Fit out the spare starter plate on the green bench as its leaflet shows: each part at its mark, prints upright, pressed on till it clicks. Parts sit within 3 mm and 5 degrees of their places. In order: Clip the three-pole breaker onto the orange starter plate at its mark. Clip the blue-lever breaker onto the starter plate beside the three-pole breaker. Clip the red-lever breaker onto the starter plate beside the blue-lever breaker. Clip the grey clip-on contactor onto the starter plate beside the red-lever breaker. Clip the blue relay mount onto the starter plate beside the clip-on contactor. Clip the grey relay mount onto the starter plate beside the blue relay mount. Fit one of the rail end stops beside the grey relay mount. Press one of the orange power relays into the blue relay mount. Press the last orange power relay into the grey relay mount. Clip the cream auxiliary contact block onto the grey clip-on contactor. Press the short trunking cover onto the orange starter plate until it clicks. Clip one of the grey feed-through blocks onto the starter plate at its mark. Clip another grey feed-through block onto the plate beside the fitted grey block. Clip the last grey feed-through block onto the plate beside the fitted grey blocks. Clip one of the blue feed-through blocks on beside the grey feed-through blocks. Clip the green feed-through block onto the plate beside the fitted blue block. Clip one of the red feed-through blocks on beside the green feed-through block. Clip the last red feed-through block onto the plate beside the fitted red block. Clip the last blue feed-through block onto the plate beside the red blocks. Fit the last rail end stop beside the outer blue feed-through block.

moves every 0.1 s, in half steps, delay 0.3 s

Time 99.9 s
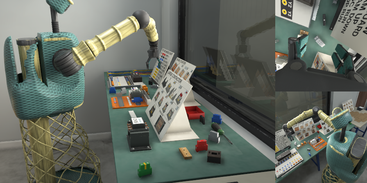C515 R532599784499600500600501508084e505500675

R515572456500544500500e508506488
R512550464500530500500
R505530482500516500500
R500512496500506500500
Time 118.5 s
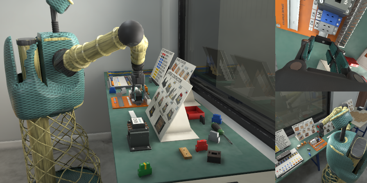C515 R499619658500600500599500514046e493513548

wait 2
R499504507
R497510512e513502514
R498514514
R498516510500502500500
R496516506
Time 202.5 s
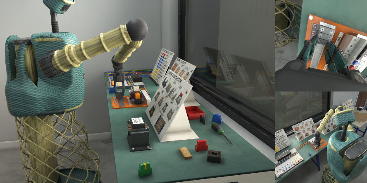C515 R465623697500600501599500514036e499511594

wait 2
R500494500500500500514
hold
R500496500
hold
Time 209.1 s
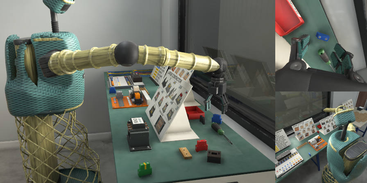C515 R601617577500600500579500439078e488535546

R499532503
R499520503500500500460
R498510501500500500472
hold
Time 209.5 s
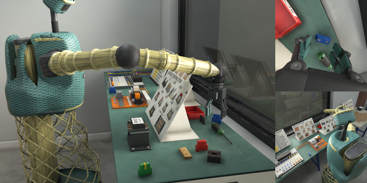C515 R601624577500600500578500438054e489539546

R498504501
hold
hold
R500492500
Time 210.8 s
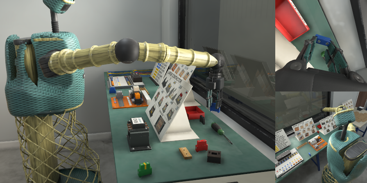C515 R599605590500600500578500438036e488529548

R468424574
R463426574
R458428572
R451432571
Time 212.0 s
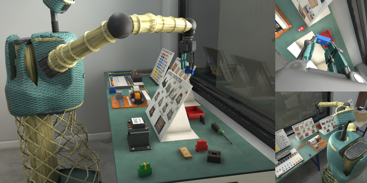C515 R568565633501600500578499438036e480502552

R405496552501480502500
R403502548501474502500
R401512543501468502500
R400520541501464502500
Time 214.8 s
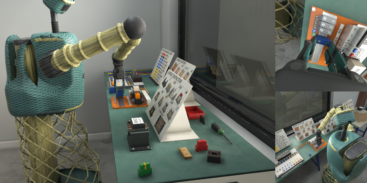C515 R466617690500600500599500514036e496508586

hold
R503502501
hold
R500500500
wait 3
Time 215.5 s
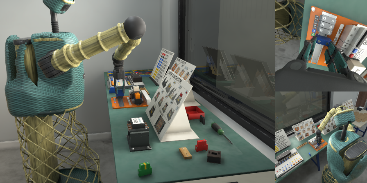C515 R467617690500600500599500514036e496508586

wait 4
R498504505
R498510510
R497514512
R496516511
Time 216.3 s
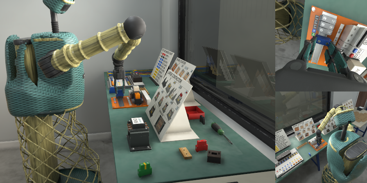C515 R466618690500600500599500514036e497509586

R498516505502500499500
R499514503
R501516502
R501518502
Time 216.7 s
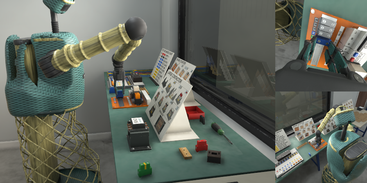C515 R466621692500600500599500514036e498510589

R500520500497500499500
R502524499496500500500
R502530499
R502536499495500498500
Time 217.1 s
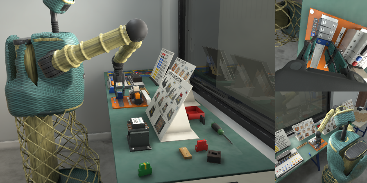C515 R466623693500600501599500514036e499512590

hold
hold
R500522500497500499500e507516510
R500508500500500500500
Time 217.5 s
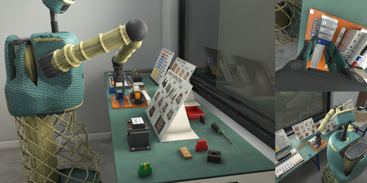C515 R466623693501600501599499514036e499512590

R500502500
R500496500
hold
hold
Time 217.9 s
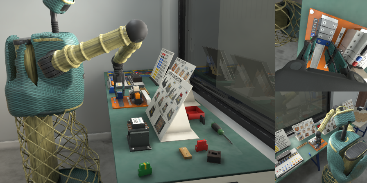C515 R466623693501600501599499514036e499512590

R500496500500500500514
hold
hold
hold
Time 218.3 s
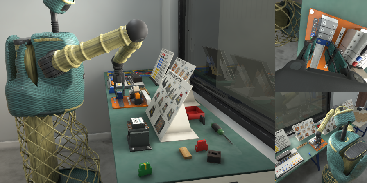C515 R466623693501600501599499514043e499512590

hold
hold
R500488500
R500476500
R501464497
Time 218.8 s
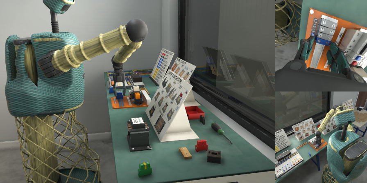C515 R466623693501600501599499514051e499512589

R504460489
R514456467
R525454445500498500527
R534454425500494500500
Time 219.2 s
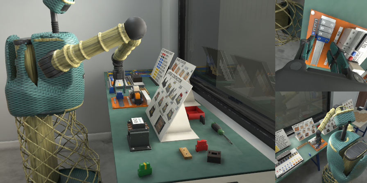C515 R466616692501600501599499514051e496508586

R539456416500490500500e454500385
R540460414498488501500
R541464411498484501500
R543466410497482499500
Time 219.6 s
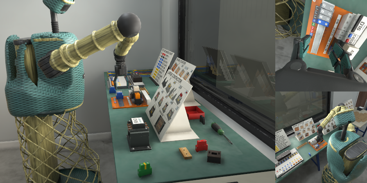C515 R473606677501600502598499518077e487505565

R545470410497480499500
R546472409498480501500
R548474408498478501500e437528410
R549474410497478499500e441534417
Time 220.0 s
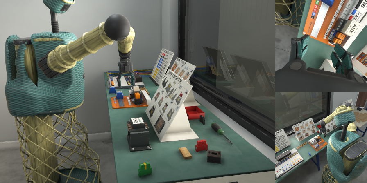C515 R482598657501600501595499531078e475507541

R550476412497478499500e441528428
R553476413497478499500e442524436
R553476413497478499500
R552476411497478499500
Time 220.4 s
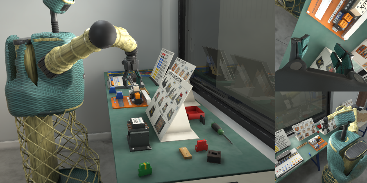C515 R494592635500600501588499548078e461514523

R552476411497478499500
R552474411498480501500
R552476411498482501500
R553476413497484499500
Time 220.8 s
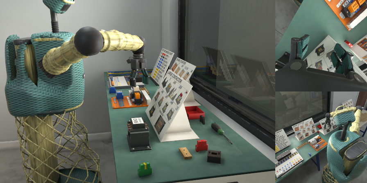C515 R504587618500600501580499560078e449519511

R553478413497484499500
R549480419499488498500e473522479
R544484427499492498500
R532494448
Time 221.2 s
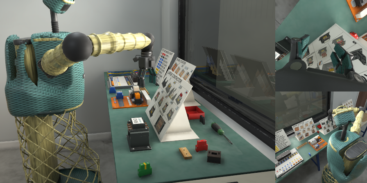C515 R514582598499600501572500570078e440523504

R520500471
R508502490
hold
hold
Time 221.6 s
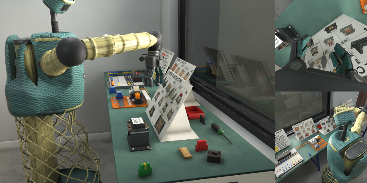C515 R522581586500600501569499572078e436526501

R501498502
hold
hold
R499498503
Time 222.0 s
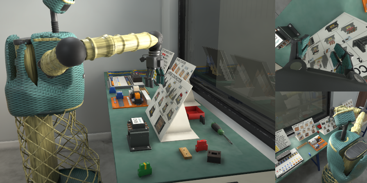C515 R522581586500600501569499572078e436526501

hold
R499498503
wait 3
B500500496
B500500484
B500500468
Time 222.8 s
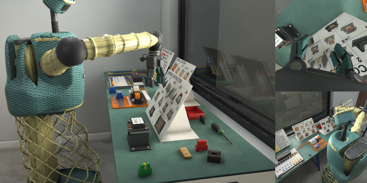C515 R522580586500600500569500572078e436526501

R497498497 B500500452
B500500441
R497500499 B500500434
R498500501 B500500431
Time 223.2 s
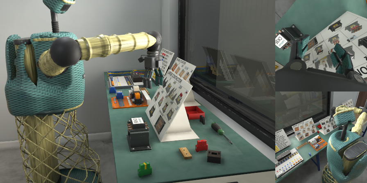C515 R514580572500600500575500566078e421526495

R498498501 B500500433
B500500441
B500500452
R502500505 B500500466
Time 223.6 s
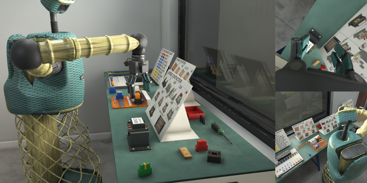C515 R494580546500600500586499551078e385526486

B500500482
R504500505
hold
hold
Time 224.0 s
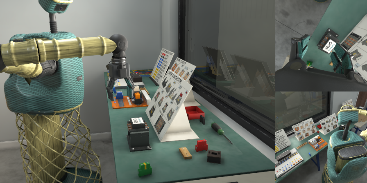C515 R477580530501600501592499540078e365526485

hold
R504504489
R512510477
R520520456
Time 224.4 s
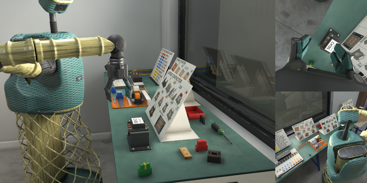C515 R477580530500600500592500540078e365526485

R527528433
R532536420
R537540413500498500500
R538542410
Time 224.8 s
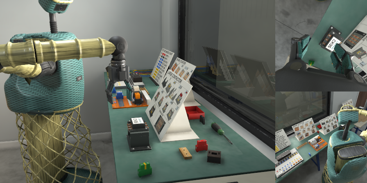C515 R480583523500600501592500540078e366528484

R538542408
R535542407
R535542407497498499500
R538542408
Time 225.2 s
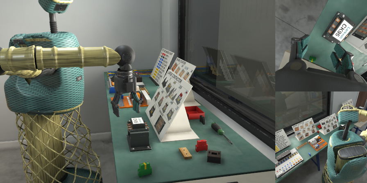C515 R488592503500600501591500541078e370530484

R538544410
R537546411e537520503
R534546410e541524503
R534546414497498499500
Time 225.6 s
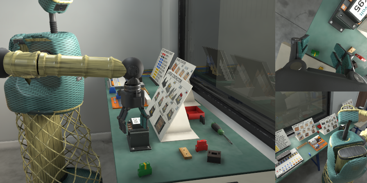C515 R496602483500600501591500541078e377533485

R532542424
R521534453
R509522481
R504510498
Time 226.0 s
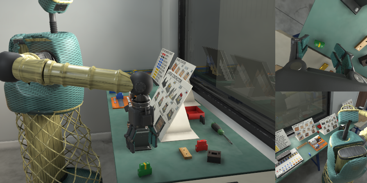C515 R503612464499600501591500542078e387537486

hold
hold
hold
hold
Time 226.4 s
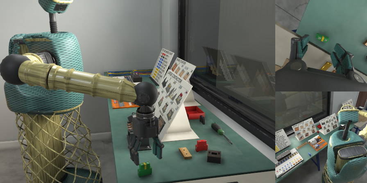C515 R504616460500600500591500542078e389539486

hold
R498498501
R497504499500502500477
R499516498500504500500
R499530498500504500500
R499538498500506500500
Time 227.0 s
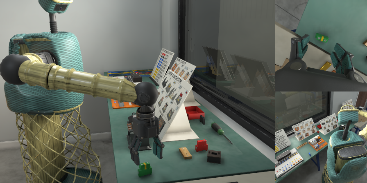C515 R504616459500600500591500542077e389539486

R499534498500504500492
R500524500500502500500
R499516503500500500481
R499508503
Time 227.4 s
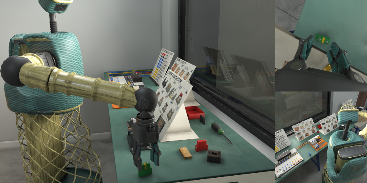C515 R504623459500600500592500539051e390541486

hold
hold
R501490502
R499476503
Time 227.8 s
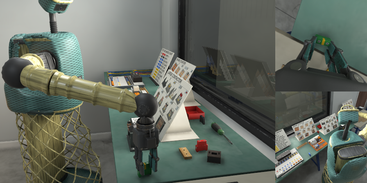C515 R504626459500600500592500538037e390542486

R500460509
R497452523
R500444548
R495440571
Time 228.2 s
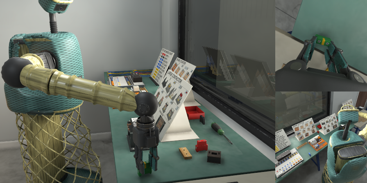C515 R504623459500600500592500539036e389540486

R490436586
R489438593
R490442599
R489446602
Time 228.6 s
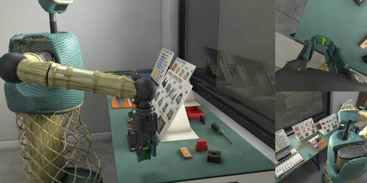C515 R504611470500600500592500539036e385535486

R485448603e487482501
R483450604e492484501
R483456604501502502500e497482503
R484460606
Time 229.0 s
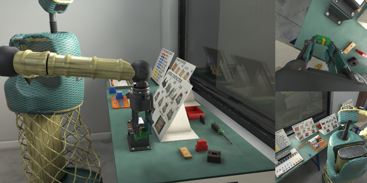C515 R501599491500600500592500539036e381530486

R483464609501504502500
R481466609503504501500
R481470609502504499500
R480474610500506500500
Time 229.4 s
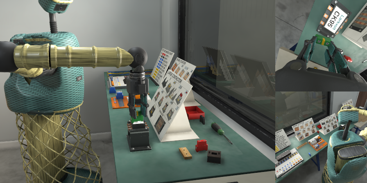C515 R498590513500600499593500537036e381525487

R478478611501506502500
R479482613503506501500
R479486613503508501500e531478515
R478490611503508501500e536480517
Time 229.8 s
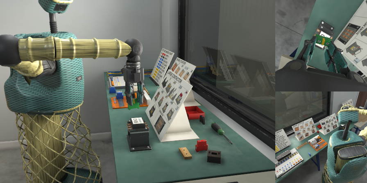C515 R493584537500600499594500534036e384519489

R478494611501506502500e541478519
R477496614500506500500
R477500614502508499500
R477504614503508501500
